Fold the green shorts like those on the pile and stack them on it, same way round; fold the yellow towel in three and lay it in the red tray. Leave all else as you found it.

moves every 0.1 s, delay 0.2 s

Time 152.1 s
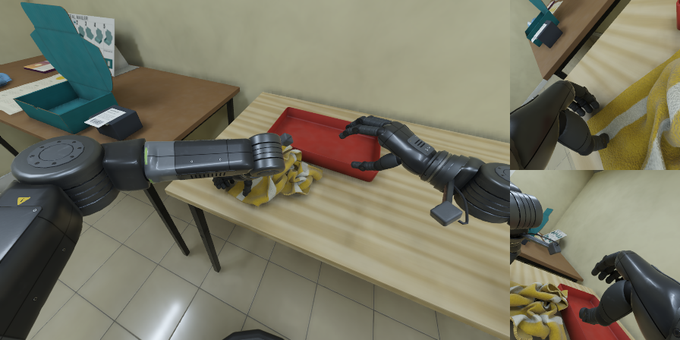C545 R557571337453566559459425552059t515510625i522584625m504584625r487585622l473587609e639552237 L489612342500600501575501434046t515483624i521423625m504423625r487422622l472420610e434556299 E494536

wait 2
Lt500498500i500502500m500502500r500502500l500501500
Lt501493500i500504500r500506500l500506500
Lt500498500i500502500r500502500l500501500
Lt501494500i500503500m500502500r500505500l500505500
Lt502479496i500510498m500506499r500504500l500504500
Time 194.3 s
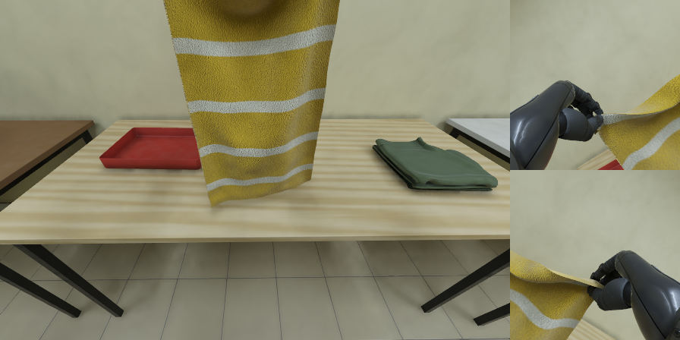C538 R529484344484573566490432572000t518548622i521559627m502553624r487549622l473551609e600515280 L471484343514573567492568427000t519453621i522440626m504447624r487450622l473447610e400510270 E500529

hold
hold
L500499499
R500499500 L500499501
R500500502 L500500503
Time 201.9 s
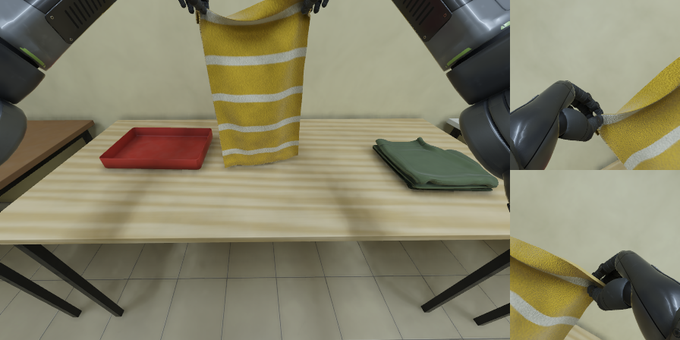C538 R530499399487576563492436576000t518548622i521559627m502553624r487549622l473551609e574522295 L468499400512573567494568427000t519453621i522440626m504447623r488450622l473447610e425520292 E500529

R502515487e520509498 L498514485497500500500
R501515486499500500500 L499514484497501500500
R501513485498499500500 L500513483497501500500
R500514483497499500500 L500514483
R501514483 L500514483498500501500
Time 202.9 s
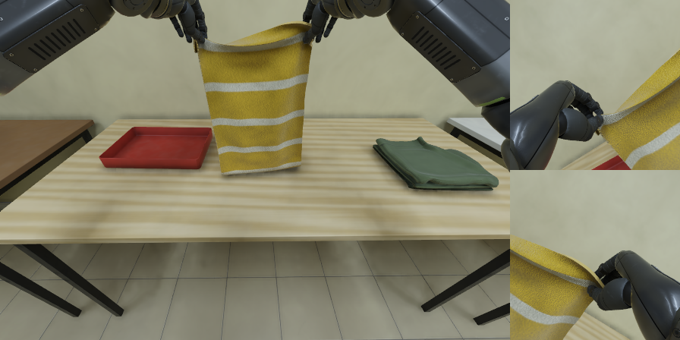C538 R531513386487579560491438578000t518548622i521559627m503553624r487549622l473551609e591531293 L468513386512579560493561421000t519453621i522440626m504447623r488450622l473447610e409524287 E500529

R500515484497500500500 L500514484497501501500
R501514484496500500500e510502495 L500514484496501501500
R500514484496500500500 L500514483496500500500
R500514484497500499500 L500514483496500500500
R500516484497499499500 L500516484497500500500
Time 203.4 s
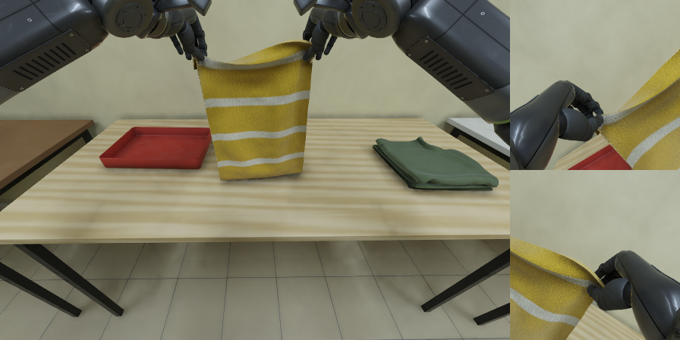C538 R531521379487582556491442581000t518548622i521559627m503553624r487549622l473551609e596534291 L468521378511582557492557419000t519453621i522440626m504447623r488450622l473447610e403527285 E500529

R500514485496499499500 L500515485497500501500
R500514484496500500500 L501514485497500501500
R500514483497500500500 L500514484497500501500e493501495
R500514484497500500500 L500514484496500500500
R500514484497500499500 L500514484496501500500
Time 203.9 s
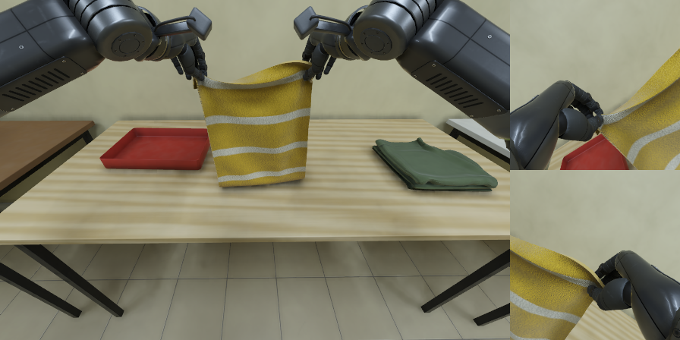C538 R531530372488585552490447584000t518548622i521559627m503553624r487549622l473551609e601536289 L468530371511585552492553416000t519453621i522440626m504447623r488450622l473447610e399529283 E500529

R500514485496500499500 L500514484497501500500
R500515484 L500515484497500501500
R500515484497500500500 L500514484497500501500
R500515484497500500500e507501495 L501514485496500501500
R500514485496499499500e505500496 L500515484496500501500
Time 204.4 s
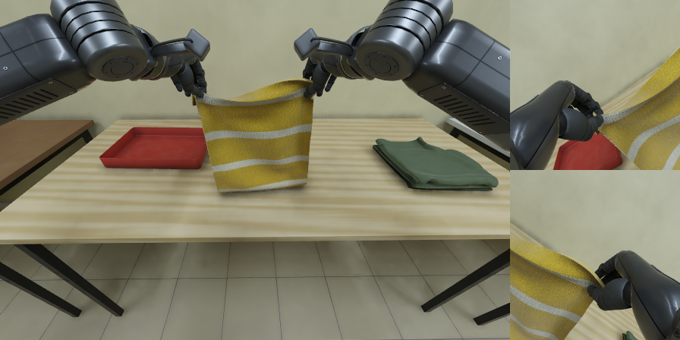C538 R531537364489587547489452587000t518548622i521559627m503553624r487549622l473551609e605539288 L468537363511587547491548413000t519453621i522440626m504447623r488450622l473447610e395531280 E500529

R500514485496499499500 L500515484496500500500
R500514484496500500500 L500515484497500500500
R500515484497500500500 L500515485497501501500
R500515485497500499500 L500514485497501501500
R500515485497500499500 L500514485496500500500e494501495
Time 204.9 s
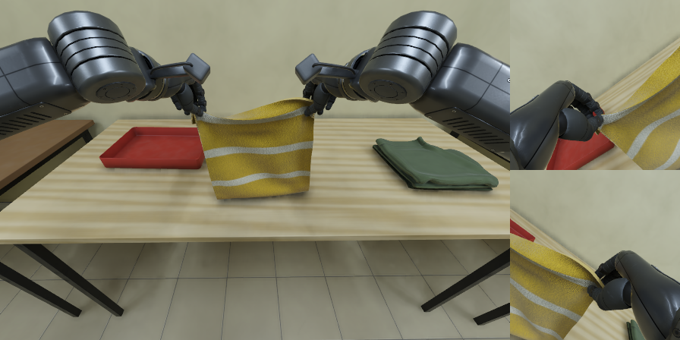C538 R531545356489590542489457590000t518548622i521559627m503553624r487549622l473551609e608541286 L468545355510590542491543410000t519453621i522440626m504447623r488450622l473447610e392533279 E500529

R499514484496500500500 L500515484496500500500
R500514484496500500500 L500514484496500501500
R500514484495500499500 L500514484495500501500
R500515485495499499500 L500514485495500501500
R500515485495499499500 L500514485495500501500
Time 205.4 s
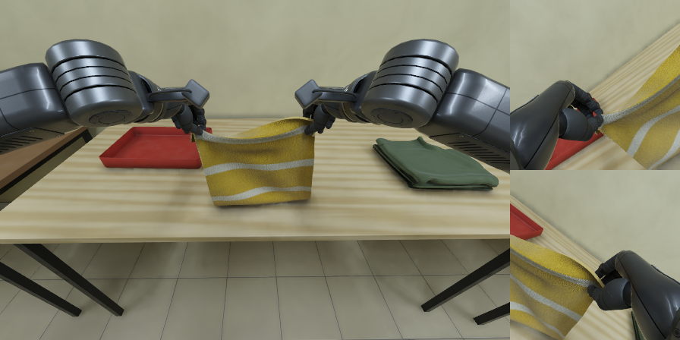C538 R531553349490592537488462592000t518548622i521559627m503553624r487549622l473551609e611543284 L468553348509593537490538408000t519453621i522440626m504447623r488450622l473447610e390534277 E500529

R500514485495500499500 L500515484495501501500
R500514484495500499500 L501515484495501501500
R500514484495500499500 L500514485495500500500
R500515485495500499500e504501497 L500514485495500500500
R500514485495500500500 L500514485495500501500
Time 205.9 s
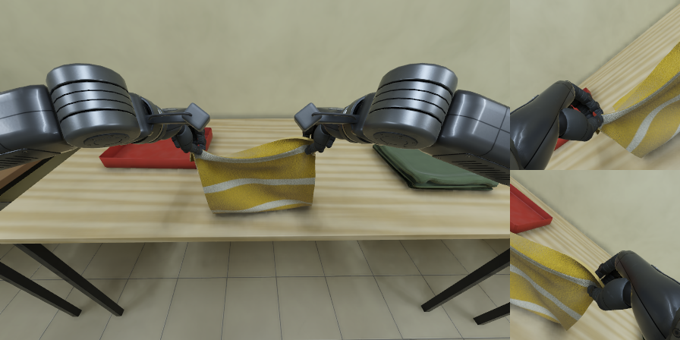C538 R531561341491595529487470595000t518548622i522559627m503553624r487549622l473551609e612545283 L468561340508595529489529405000t519452621i522440626m504447623r488450622l473447610e388536276 E500529

R500514484495500500500 L501515484495500501500
R500514484495499499500 L501514484495500501500
R500515485494499499500 L500514485495501501500
R500515485494500499500 L500514485495501501500
R500515485495500499500 L500515485495500501500
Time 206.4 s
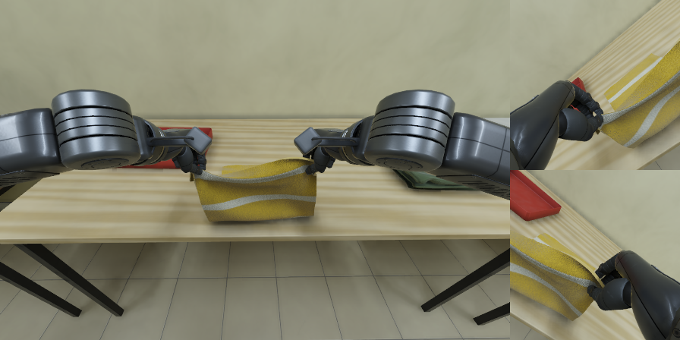C538 R531569334492597521487478597000t518548622i522559627m503553624r487549622l473551609e614547282 L469569333507598521489521403000t519452621i522440626m504447623r488450622l473447610e387538275 E500529

R500514485495500499500 L500515484495500501500e498502499
R500514485495500499500 L500515484495500501500e499501499
R500515484495500499500 L500514485495500500500e497502498
R500515484495499499500 L500514485495500500500
R500513486496500500500 L500513486495501501500
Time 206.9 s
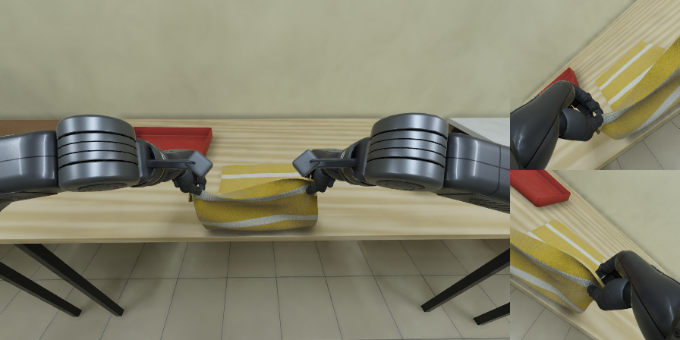C538 R531577326493599512486487598000t518548622i522559627m503553624r487549622l473551609e615549282 L469577325506599512488513402000t519452621i522440626m504447623r488450622l473447610e386539275 E500529

R499511488496500500500 L500511488496501501500
R500508491 L500507491
R500505494 L500505494498500500500
R500501497499500500500
hold
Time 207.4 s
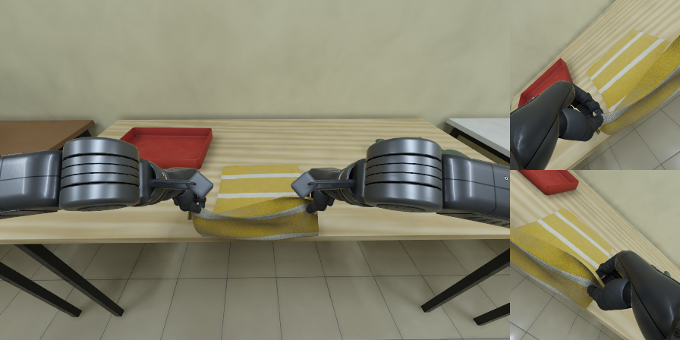C538 R531584320494600505486494599000t518548622i522559627m503553624r487549622l473551609e615551281 L469584319506600505487506401000t519452621i522440626m504447623r488450622l473447610e385541274 E500529

hold
hold
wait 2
L501499499
hold
hold
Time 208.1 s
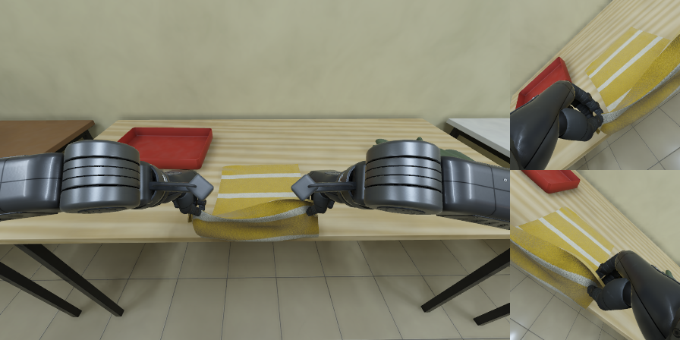C538 R531584319494600504485495599000t518548622i522559627m503553624r487549622l473551609e615552281 L469584319506600504487505401000t519452621i522440626m504447623r488450622l473447610e385542275 E500529

hold
R500499501 L500499501
R501500503 L501499503
R501501508498500499500 L502501507499500500500
R502502511497500499500 L503502510497500500500
R502503515497499499500 L503504512496500501500
R503505516497500500500 L503504513496500501500
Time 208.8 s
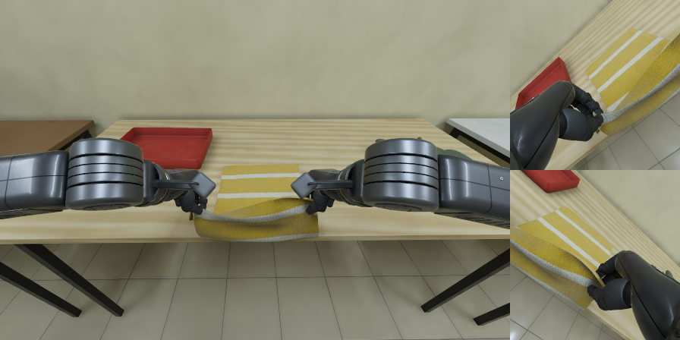C538 R532585322495600502485497599000t518548622i522559627m503553624r487549622l473551609e615552282 L469585321506600503487504401000t519452621i522440626m504447623r488450622l473447610e387542276 E500529

R503506516496500500500 L503505514496500501500
R503506516496500500500 L503506514496500500500
R502507515496500499500e496500504 L503507513497500500500
R502507514496500499500 L503508512497500500500
R502508514496500499500 L502508512497500501500
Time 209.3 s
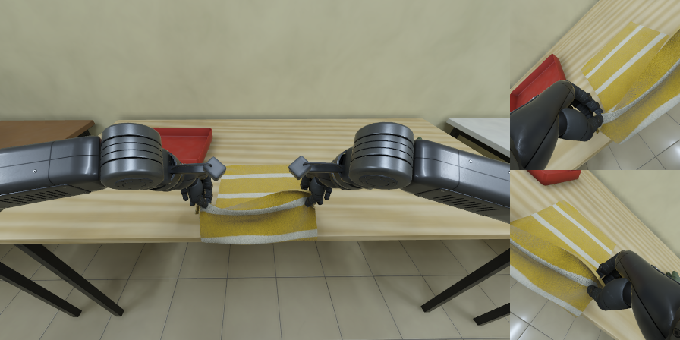C538 R533588329495600496485503599000t518548622i522559627m503553624r487549622l473551609e614554283 L471588327505600496487497401000t519452621i522440626m504447623r488450622l473447610e390543280 E500529

R502510513495499500500 L502510512497500501500
R502512513495500500500 L502511512497500500500e508502507
R503513512496500499500 L502512512497500500500
R502513512496500499500 L503513511497500500500
R502513511495500499500 L502514510497500501500
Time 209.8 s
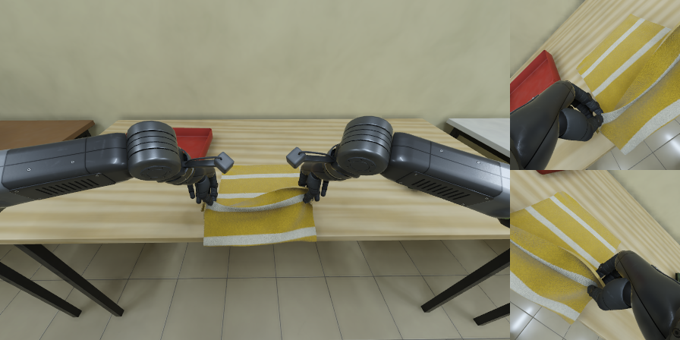C538 R534593336496599488484511598000t518548621i522559627m503553624r487549622l473551609e611555285 L472593333504599490487491401000t519452621i522440626m504447623r488450622l473447610e393545283 E500529

R502513511495500499500 L502514509497500501500
R502514510496500499500 L502514509498500500500
R501514510496500500500 L501514509498500500500
R501514509496500500500 L501514508498500500500
R501514509496499499500 L501515507498500500500
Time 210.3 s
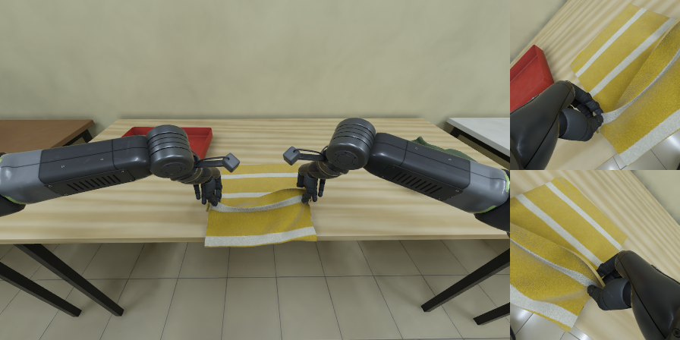C538 R535600342498598480485520597000t518548621i522559627m503553624r487549622l473551609e608558288 L473600339503599485487485402000t519452621i522440626m504447623r487450622l473447610e397547286 E500529

R501515508496500499500 L501515507498500500500
R501514507497500499500e493503505 L501514505
R501512506497500500500e494502504 L501512505499500500500
R501507504 L501509502
R500504502499500500500 L500505501
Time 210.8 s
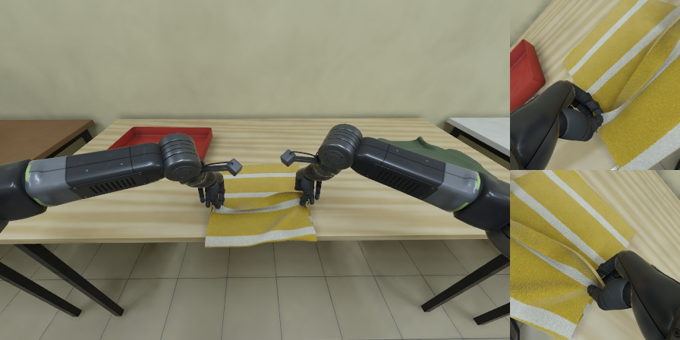C538 R535608346499596472484527595000t518548621i522559627m503552624r487549622l473551609e604560290 L473608343503598481487482403000t519452621i522440626m504447623r488450622l473447610e399551289 E500529

R500502500 L500502500500500501500
hold
hold
hold
hold
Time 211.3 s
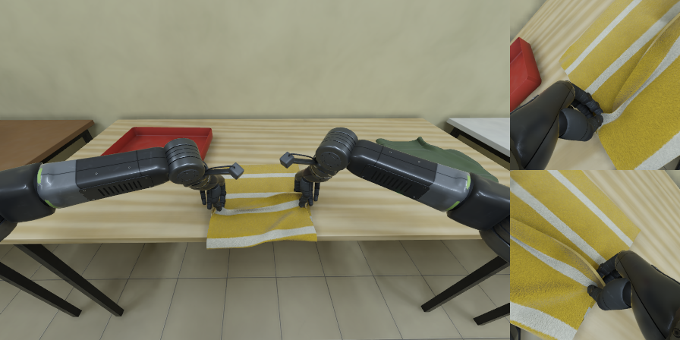C538 R535611347500596471484529594000t518548621i522559627m503552624r487549622l473551609e603561291 L474611344502598480487481403000t519452621i522440626m504447623r488450622l473447610e400553289 E500529

hold
R500499498
R500499497
R500500496 L500500499501500499500
R501500495 L500501499
R501501493 L500501499502500500500
R501501492 L500501499502500500500
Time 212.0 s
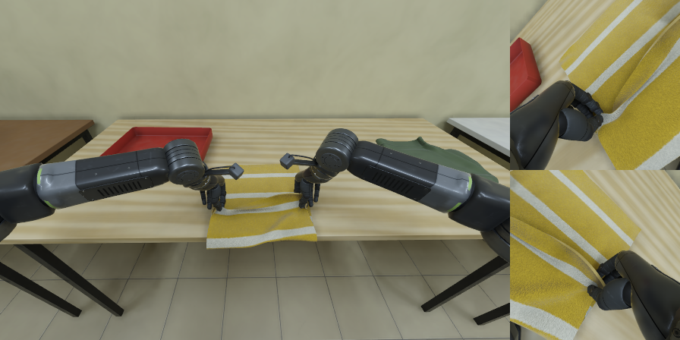C538 R535611347500596471484529594000t518548621i522559627m503552624r487549622l473551609e604561290 L474611344503598481487482403000t519452621i522440626m504447623r488450622l473447610e400553289 E500529

R501501492499500500500 L500501499502500500500
R501501493 L500501500502500500500
R500500495
R500500497 L500500499501500500500
R500499498
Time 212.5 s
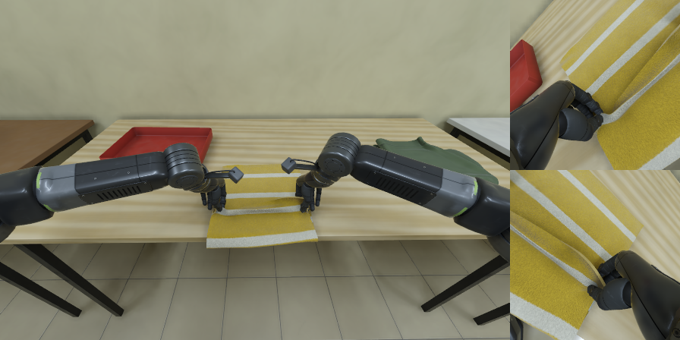C538 R536612343499595470484530594000t518548621i522559627m503552624r487549622l473551609e605562289 L474612344503599484487485402000t519452621i522440626m504447623r488450622l473447610e400554289 E500529

R500499498501500500500t503531480 Lt502469480
R500499499502500500500t502523487i498477490m502494497r500502500l499502500 L500499499501500499500t500477488i497522491m500506498r500498500l499499500
R500499499503500500500t499504498i499489496m502500500r500506500l500505500 L500499500t498496498i498511496m500499500r500494500l499495500
R500499500503500500500t498488502i499499498m501506501r500511500l499511500 L500499500502500500500t497512503i500502499m500494502r500492500l500493500
R500498500503500501500t497488503i499497498m501505501r500507500l500506500 L500499500t498513503
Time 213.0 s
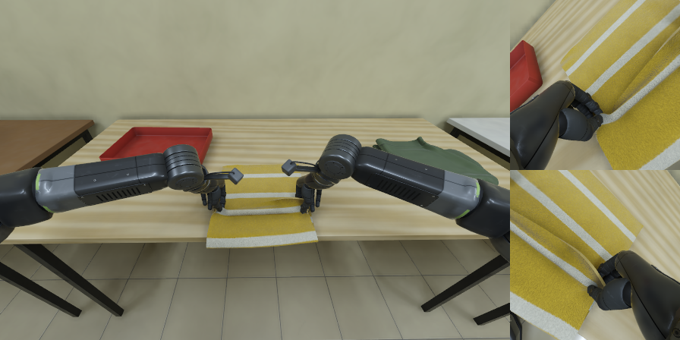C538 R536612343499596472484528595000t518548621i522560627m503553624r487550622l472552609e606562289 L474612344503599485487486402000t517452621i520440627m504447623r488449622l472447610e399554289 E500529

R500498501503500501500t496481503i499501498m500511501r500509500l500509500 L500499500502500500500t496518503i500499498m501489502r500492500l500492500
R500498501504500500500i499500499m500507501r500503500l500503500 L500498501i500500499m500495501r500497500l500496500
R500498501504500500500t499489501i500506500m500511501r500507500l500507500 L500498502502500500500t498513501i500494500m500494500r500493500l500493500
R500498501503500501500t500498500i500504500m500504501r500503500l500503500 L500498502502500500500t500503500i500497500m500498500r500497500l500497500
R500498502503501501500t501498500i500507501m500505500r500506500l500507500 L500498502t501503500i500494500m500495500r500493500l500494500
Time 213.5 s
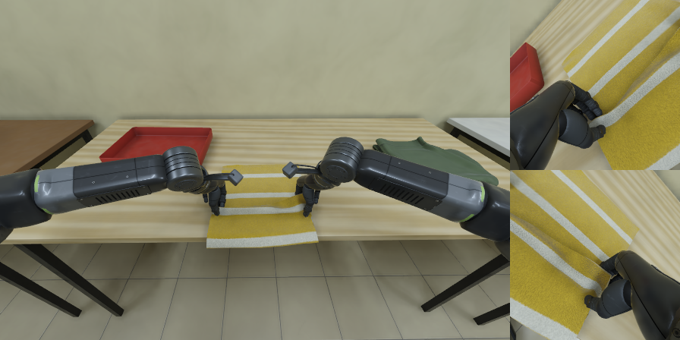C538 R536612344499597478484522596019t514528625i521561625m504563625r487562621l472563609e608563288 L474612345503599488487489402018t514472625i521439625m504438626r487439622l473436610e399554289 E500529

R500498502503501500500t501500500i500503501m500501500r500503500l500504500 L500498502502500499500t501498500i500497500m500498500r500497500l500497500e500497500
R500497503504500500500t500496500i500505501m500503500r500506500l500506500 L500498503t500503500i500494500m500495500r500494500l500494500
R500497503504500501500t500498500i500502500m500501500r500502500l500502500 L499498503502500500500t500501500i500497500m500498500r500498500l500497500
R500497503503500501500t500494500i500505500m500505500r500506500l500505500 L499498503502500500500t500505500i500494500m500494500r500494500l500494500
R500497503503500500500t500499500i500501500m500501500r500501500l500501500 L500497503502500500500t500501500i500499500m500498500r500499500l500499500
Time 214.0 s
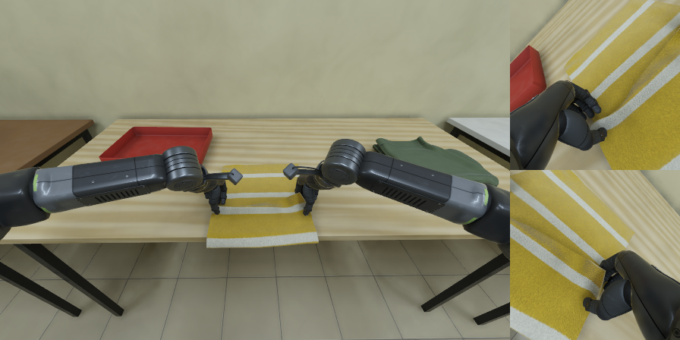C538 R536611346498598483484517597027t515526625i521568626m504568626r487569622l472571609e608563287 L474612347504599491487491401027t515474625i521432625m504433625r487432622l473430610e399553289 E500529

R500497503503500500500t500494500i500506500m500506500r500506500l500506500 L500497503t500506500i500494500m500494500r500494500l500494500
R499496503504500501500t500499500i500501500m500501500r500501500l500501500 L500497503502500500500t500502500i500499500m500499500r500499500l500499499
R500496504504500501500t500494500i500506500m500506500r500505500l500506500 L500496503t500506500i500494500m500495500r500494500l500494499
R500494505504500500500t500499500i500501500m500501500r500501500l500501500 L500495504502500499500t500502500i500499500m500499500r500499500l500499500
R500490505504501500500t500496500i500504500m500504500r500504500l501504500 L500490505502499499500t500504500i500496500m500496500r500496500l500496500
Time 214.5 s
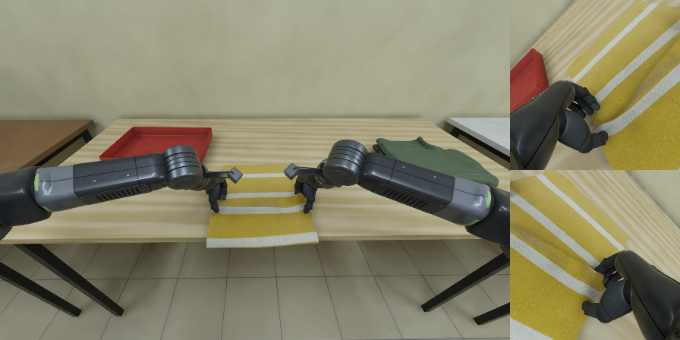C538 R536610348497599488484511598037t515521625i521573626m504573626r487574622l472575609e609563287 L474611349504600494487494401037t515479625i521427625m504427625r487426622l473425609e399553289 E500529

R500486506504501501500t500499500i500501500m500501500r500501500l501501500 L499485505503499500500t500501500i500499500m500498500r500499500l500499500
R500481507504500501500t500497500i500503500m500503500r500503500l500503500 L500479506t500503500i500497500m500497500r500497500l500497500
R500478509504500501500i500501500m500501500r500501500l500501500e498489502 L500477507502500500500
R500477508504500500500t500498500i500502500m500502500r500502500l500502500 L500477507502500499500
R500480507503500500500 L499479505
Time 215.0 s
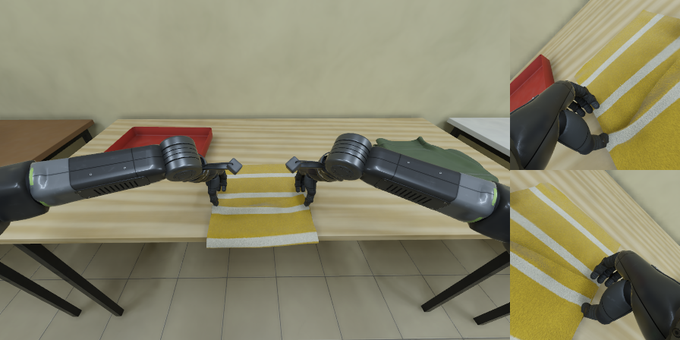C538 R536603352495600496485504599045t515517625i521577626m504578626r487578622l472580609e609561287 L474603352504600497487498401046t515484625i521423625m504422626r487422622l472420609e400551289 E500529

R500485505502500500500 L499484504501500500500
R500490503 L500490502501500500500
R500495501501500500500 L500495501
hold
hold
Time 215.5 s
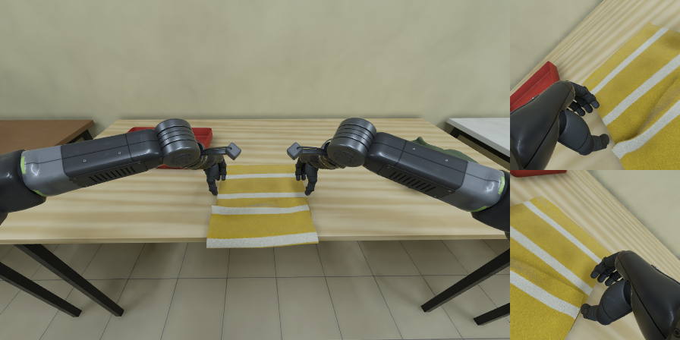C538 R536597355495600499485501599047t515516625i521578626m504579626r487579622l473581609e608558287 L474597355505600499487500401047t514484625i521422625m504422626r487421622l472419609e400548289 E500529

hold
L500500496499500500500m500499500
L500501492497500501500t501502500i500498500m500498500r500498500l500499500
L500504486493499501500
L499506481490499501500t500502500m500498500l500498500
L499508477487499501500t500502500i500498500r500498500l500498500e502497501
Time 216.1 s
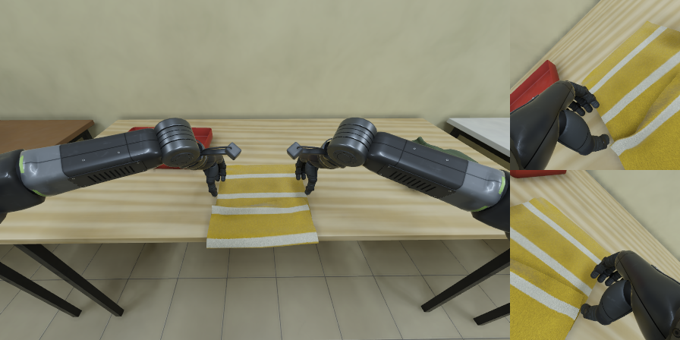C538 R536597355495600499485500599047t515516625i521578626m504579626r487579622l473581609e608558287 L474597353504600497488497401049t515485625i521421625m504421626r487421622l472419609e400548289 E500529

L499508477485499502500t500502500m500498500r500498500l500497500
L499509481484498502500t500502500i499498500m500498500r500498500
L500509486485498502500
L500509490490499501500
L500509492i500499500
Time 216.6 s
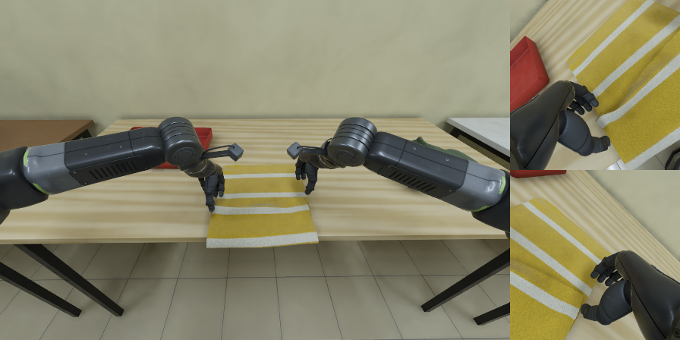C538 R536597355495600499485500599047t515516625i521578626m504579626r487579622l473581609e608558287 L473602342503596471491471405055t515488625i521418625m504418626r487418622l472415609e402548290 E500529

L499509494
L500509495
L500508496
L500506497
L500504498
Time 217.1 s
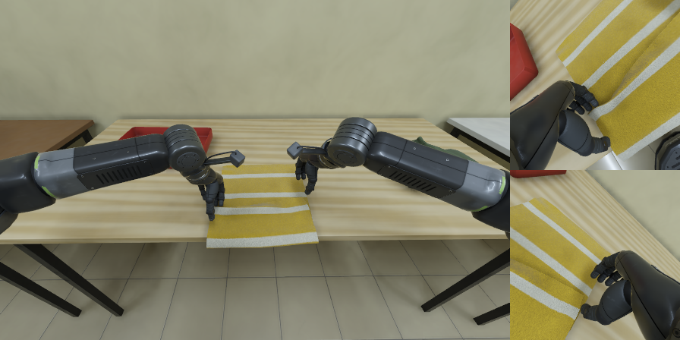C538 R536597355495600499485500599047t515516625i521578626m504579626r487579622l473581609e608558287 L473607339502594467491467406056t515488625i521418625m504418626r487418622l472415609e402550290 E500529

L500502499
L500501498
L500500497
L500499495
L500499494
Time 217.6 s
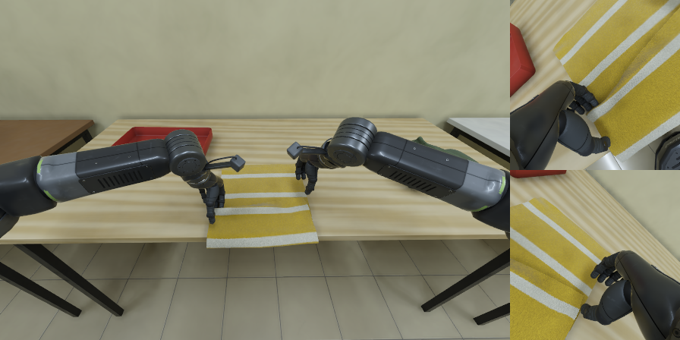C538 R536597355495600499485500599047t515516625i521578626m504579626r487579622l473581609e608558287 L473609338502594467491468406056t515488625i521418625m504418626r487418622l472415609e402551290 E500529

L500499492
L499500491
L499500490
L500500490
L500500490
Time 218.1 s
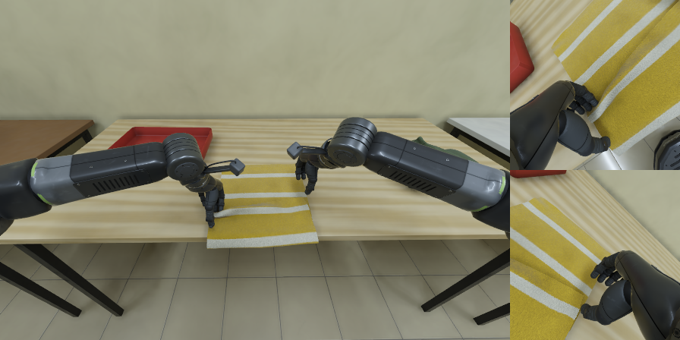C538 R536597355495600499485500599047t515516625i521578626m504579626r487579622l473581609e608558287 L473609335502594467491468406056t515488625i521417625m504418626r487418622l472415609e400551289 E500529

L500500491
L500499491e497498498
L500499490e498496498
L500499490
L500499490
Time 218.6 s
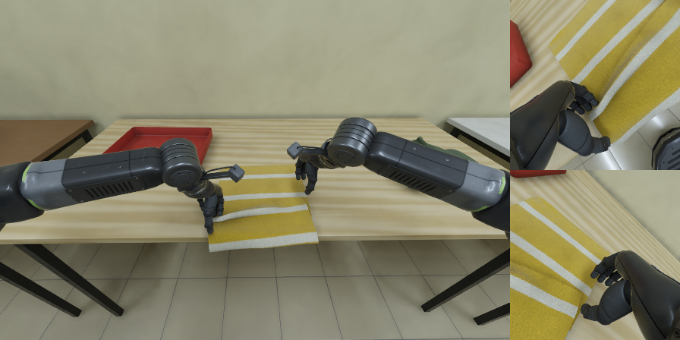C538 R536597355495600499485500599047t515516625i521578626m504579626r487579622l473581609e608558287 L473609331502595467491468406056t515488625i521417625m504418626r487418622l472415609e399551288 E500529

L500500492
L500499493
L499499494
hold
L500499497
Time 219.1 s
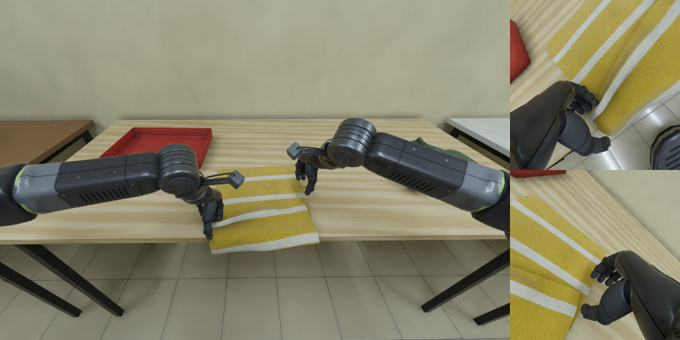C538 R536597355495600499485500599047t515516625i521578626m504579626r487579622l473581609e608558288 L474610327502594467491468406056t515488625i521417625m504418626r487418622l472415609e397551287 E500529

hold
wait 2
L500499500501500500500
L500499501i500501500l500501500
L500500502503500500500
L500500504504500500500t500499500m500501500r500502500l500502500
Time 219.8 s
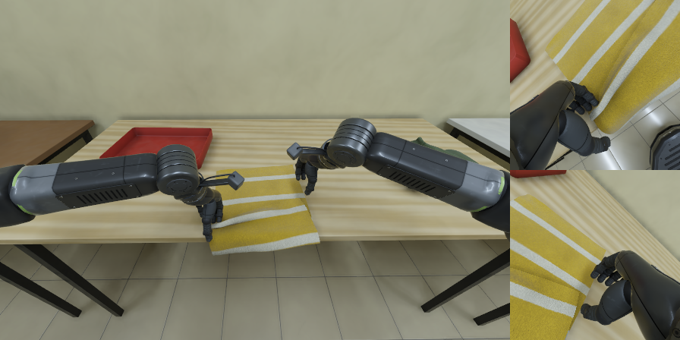C538 R536597355495600499485500599047t515516625i521578626m504579626r487579622l473581609e608558288 L474610327502595468491468406056t515488625i521417625m504418626r487418622l472415609e397551287 E500529

L500500505505500499500i500501500r500501500l500501500
L500500506506499499500r500502500l500501500
L500501506506499499500t500495499i500503500m500501499r500505500l500505500
L501501507506500500500t500499500i500502500m500502500r500501500l500501500
L501501507506500500500t500496500i500502500m500502500r500505500l500505500
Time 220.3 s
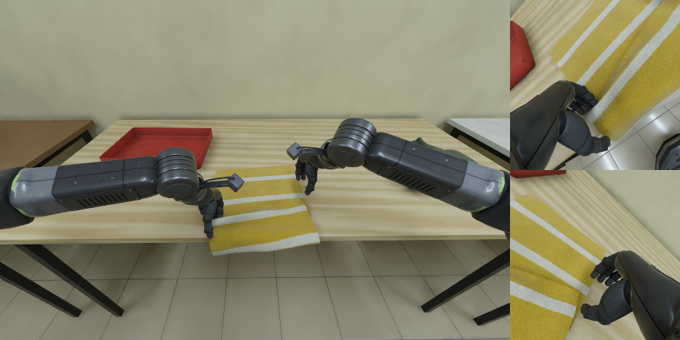C538 R536597355495600499485500599047t515516625i521578626m504579626r487579622l473581609e608558288 L474610329503597474491475404054t515488625i521419625m504418626r487419622l472417609e397551287 E500529

L501501506506500499500t500501500i501500500m500500501r500499500l500498500
L500501505506500499500m500501500r500498500
L500500504505500500500
L500499503504499500500
L500499502t500498500i499503500m500502500r500502500l500502500
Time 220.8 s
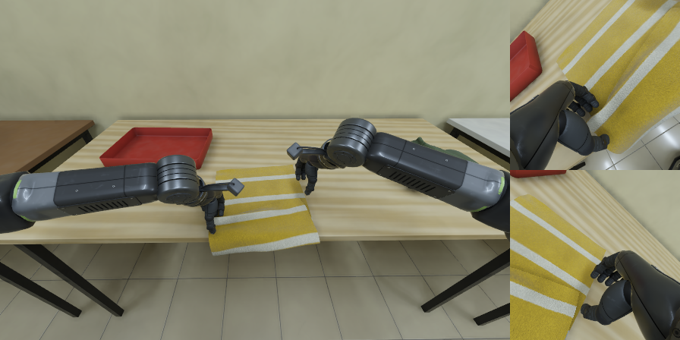C538 R536597355495600499485500599047t515516625i521578626m504579626r487579622l473581609e608558288 L474611333504599484491485402050t515485624i521420625m504420626r487422622l472419609e396552287 E500529

L500500502t500496500i499502500m500501500
L500500502501500500500t500498500m500502500l500501500
L500499501502500500500t500499500m500501500r500503500l500503500
L500499501t500495500i500503500m500502500r500505500l500505500
L500499501t500496500i500505500m500505500l500504500
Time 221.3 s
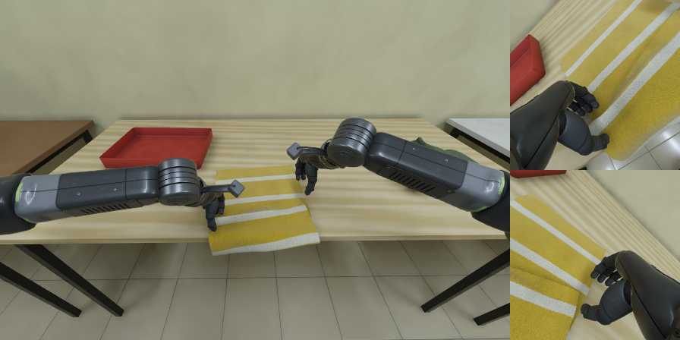C538 R536597355495600499485500599047t515516625i521578626m504579626r487579622l473581609e608558288 L474612335504599488492488401046t515483624i521422625m504422625r487422622l472420609e396553287 E500529

L500499502501500500500t500496500m500505500r500505500l500504500
L500499502t500496500i500504500m500505500l500503500
L500499502502500500500t500498500i500501500m500501500r500504500l500505500
L500499501t500494499i500503500m500501500r500504500l500504500
L500499501t500497500i500504500m500505500r500505500l500504500
